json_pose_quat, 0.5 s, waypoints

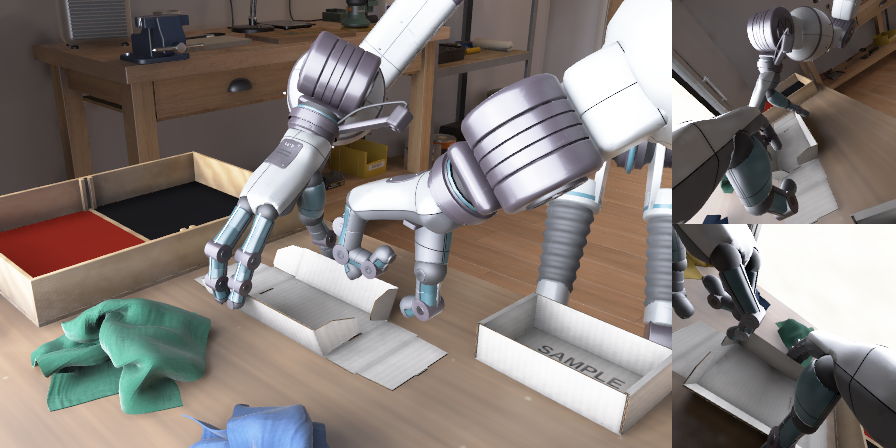R 601 -371 38, 1 -1 -100, 94 -33 1, 119, tips 21 -26 145, 30 138 149, 6 139 150. L 656 -228 72, -7 -20 -98, 33 92 -21, 35, tips 23 -20 140, 23 -97 142, 8 -54 93. Camera 1245 -22 401, -85 -37 -38, -40 92 0
{"right": {"position": [0.601, -0.371, 0.038], "rotation": [0.008, 0.815, 0.580, -0.001], "gripper": 0.119, "thumb": [0.021, -0.026, 0.145], "index": [0.030, 0.138, 0.149], "middle": [0.006, 0.139, 0.150]}, "left": {"position": [0.656, -0.228, 0.072], "rotation": [0.019, -0.173, -0.979, 0.105], "gripper": 0.035, "thumb": [0.023, -0.020, 0.140], "index": [0.023, -0.097, 0.142], "middle": [0.008, -0.054, 0.093]}}

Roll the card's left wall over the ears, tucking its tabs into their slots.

{"right": {"position": [0.601, -0.371, 0.034], "thumb": [0.021, -0.033, 0.140], "index": [0.030, 0.133, 0.152], "middle": [0.006, 0.118, 0.155]}, "left": {"position": [0.656, -0.228, 0.071], "gripper": 0.036, "middle": [0.008, -0.055, 0.093]}}
